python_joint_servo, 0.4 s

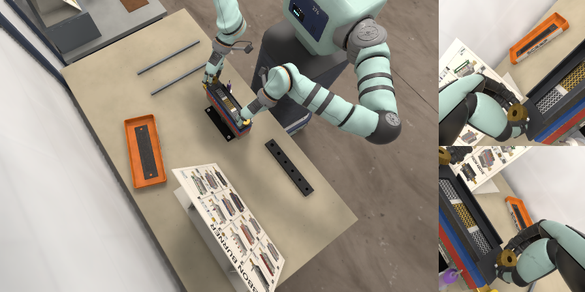R joints 124 41 -104 104 -121 61 -115, 514 22 166, 0 0 -100, 95 32 0, 21, tips 13 22 104, 18 56 105, 4 56 105. L joints 83 75 -63 123 91 -95 103, 505 213 166, 0 0 -100, -100 -8 0, 22, tips 13 -22 104, 18 -57 105, 4 -57 105. Torso joints 223. Base. Camera 780 454 940, -18 -26 -95, -85 53 2
right.servo_j([2.165, 0.707, -1.809, 1.813, -2.113, 1.063, -2.013])
right.gripper.move(0.021)
right.move_thumb(0.013, 0.022, 0.104)
right.move_index(0.018, 0.056, 0.105)
right.move_middle(0.004, 0.056, 0.105)
left.servo_j([1.455, 1.317, -1.099, 2.152, 1.589, -1.657, 1.806])
left.gripper.move(0.022)
left.move_thumb(0.013, -0.022, 0.104)
left.move_index(0.018, -0.057, 0.105)
left.move_middle(0.004, -0.057, 0.105)
torso.move(0.223)
base.move(0.000, 0.000, 0.000)

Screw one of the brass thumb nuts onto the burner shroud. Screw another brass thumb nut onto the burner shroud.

right.servo_j([2.165, 0.711, -1.811, 1.822, -2.119, 1.063, -2.005])
right.gripper.move(0.006)
right.move_thumb(0.014, 0.036, 0.100)
right.move_index(0.017, 0.047, 0.102)
right.move_middle(0.004, 0.052, 0.103)
left.servo_j([1.457, 1.315, -1.101, 2.157, 1.590, -1.662, 1.815])
left.gripper.move(0.007)
left.move_thumb(0.014, -0.034, 0.100)
left.move_index(0.017, -0.048, 0.103)
left.move_middle(0.004, -0.054, 0.103)
